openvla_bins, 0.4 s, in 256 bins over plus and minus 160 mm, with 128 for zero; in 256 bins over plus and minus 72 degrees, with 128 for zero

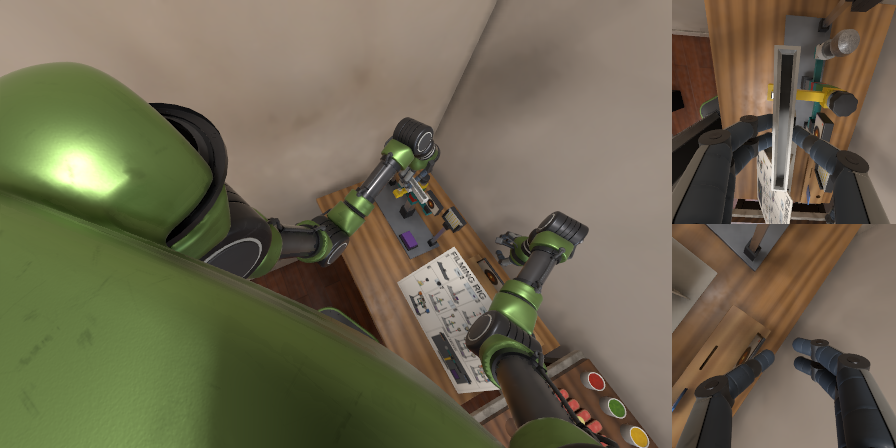R 569 81 844, 11 -1 99, 33 -94 -4, 20, tips 0 -19 145, 12 18 146, -12 18 146. L 258 -145 826, 0 44 90, 92 -35 17, 14, tips 0 14 144, 12 -17 146, -12 -16 146. Base. Camera 1029, 0 -43 -90

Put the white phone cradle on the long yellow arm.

128 129 128 128 128 129 40 128 128 128 128 128 128 128 128 128 129 127 130 128 128 128 0 128 128 128 128 128 128 128 128 128 128 128 128
